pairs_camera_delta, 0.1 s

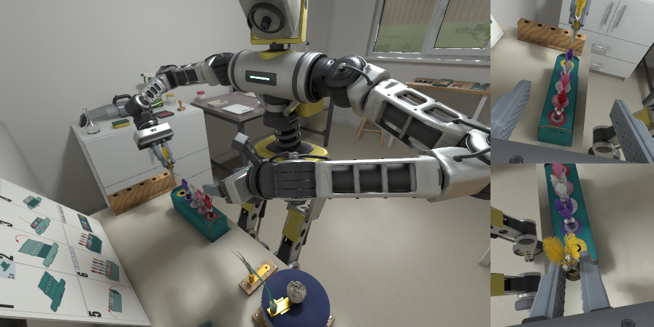R -248 -5 727, 50 87 -5, -72 38 -58, 15. L -50 39 522, -62 6 79, 71 -38 59, 80. Base. Camera 1294, -4 -86 -50

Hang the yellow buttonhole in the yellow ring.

R: position x=+28 y=+22 z=-19 rotation rx=-0.1 ry=+0.0 rz=+0.0 grip=-3 | L: position x=+0 y=+0 z=+0
